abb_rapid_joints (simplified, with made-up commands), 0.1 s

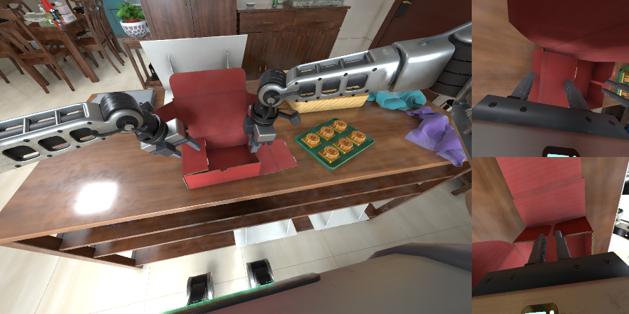R joints 100 40 -112 107 -94 65 -22, 452 -141 70, 15 8 -99, -99 1 -15, 19. L joints 77 41 -87 109 -108 61 -112, 467 67 77, 28 -38 -88, -8 -93 37, 60. Torso joints 392. Base. Head -12 50. Camera 114 -15 440, 63 -13 -77, -20 -98 0
T_ROB_R: MoveAbsJ [99.7,40.2,-111.9,107.1,-93.7,65.2,-22.2], v10, fine, tool0;
T_ROB_R: g_MoveTo 19.4;
T_ROB_L: MoveAbsJ [77.3,41.0,-86.8,108.5,-107.8,61.3,-112.2], v10, fine, tool0;
T_ROB_L: g_MoveTo 59.9;
Set_torso [391.7];
Set_base [0.0,0.0,0.0];
Set_head [-11.6,50.3];

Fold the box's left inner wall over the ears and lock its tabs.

T_ROB_R: MoveAbsJ [99.1,40.0,-112.5,106.9,-94.4,64.8,-21.9], v60, fine, tool0;
T_ROB_R: g_MoveTo 19.8;
T_ROB_L: MoveAbsJ [78.8,38.1,-89.7,110.1,-116.0,64.6,-105.5], v150, fine, tool0;
T_ROB_L: g_MoveTo 60.0;
Set_torso [390.1];
Set_base [0.0,-0.1,0.0];
Set_head [-11.5,50.3];
